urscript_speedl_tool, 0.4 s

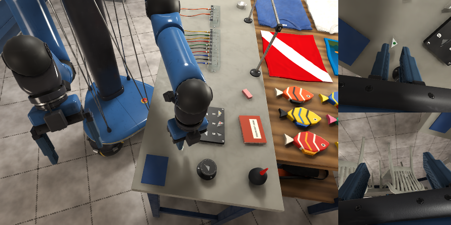R -206 464 202, 23 85 -47, 92 -4 38, 94. L 60 567 271, 0 100 0, 92 0 39, 21. Camera 623, 2 83 56, 100 -3 0

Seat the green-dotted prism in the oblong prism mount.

speedl(in_tool([0.000, 0.000, 0.000, 0.00, 0.00, 0.00]), a=5) # right
rq_move(0) # right
speedl(in_tool([0.006, 0.000, 0.076, 0.00, 0.00, 0.00]), a=5) # left
rq_move(197) # left
